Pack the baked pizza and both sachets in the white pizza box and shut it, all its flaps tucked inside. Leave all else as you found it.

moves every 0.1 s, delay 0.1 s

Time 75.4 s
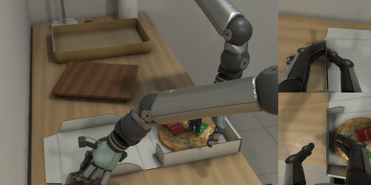C534 R547673450469591473469518594057t500462645i523537647m500536647r477602629e537577529 L459689429434575499485488598000t500512644i523493646m500496646r477408638e570602402

Lr500505503
hold
hold
R501504501501500501500t500504500i500496500m500496500 L501499501i500506498m500508496r500503501
R501511500504501501500t500505500i500495500m500495500
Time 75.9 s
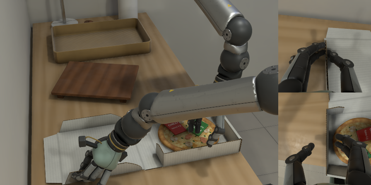C534 R547673450469591473469518594057t500462645i523537647m500536647r477602629e537577529 L459689429434575499485488598000t500512644i523494646m500496647r477414641e570602402

R501518500504502501500t500505500i500495500m500495500 Lr500504502
R502522500t500505500i500495500m500495500 Li500505498r500505503
R501522501t500505500i500495500m500495500
R501518502t500505500i500495500m500495500 L501499501
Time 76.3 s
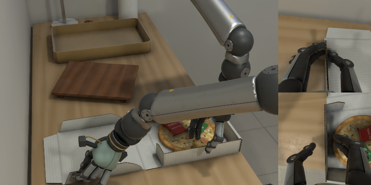C534 R547680450467592477471513595047t500466645i523532647m500531647r477602629e538582525 L459689429434575499485489598000t500512645i523494646m500496646r477416642e570602403

R500511502t500505500i500495500m500495500
Rt500505500i500495500m500495500 L501499501501500500500r500502501
Rt500506500i500495500m500495500
Rt500506500i500495500m500495500
